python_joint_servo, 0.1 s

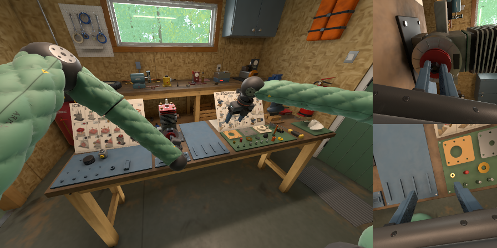R joints 122 77 -112 124 -94 80 -133, 663 -437 193, 35 0 -94, -1 -100 0, 70. L joints 115 0 -138 117 20 -92 -147, 755 -96 62, 99 -1 -13, 12 -34 93, 17. Torso joints 526. Base. Camera 148 -29 520, 83 -22 -50, -26 -97 0
right.servo_j([2.132, 1.347, -1.959, 2.162, -1.647, 1.389, -2.324])
right.gripper.move(0.070)
left.servo_j([2.002, 0.003, -2.407, 2.040, 0.355, -1.598, -2.561])
left.gripper.move(0.017)
torso.move(0.526)
base.move(0.000, 0.000, 0.000)

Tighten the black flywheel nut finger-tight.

right.servo_j([2.132, 1.349, -1.959, 2.162, -1.647, 1.388, -2.325])
left.servo_j([2.003, 0.002, -2.404, 2.038, 0.363, -1.591, -2.566])
left.gripper.move(0.032)
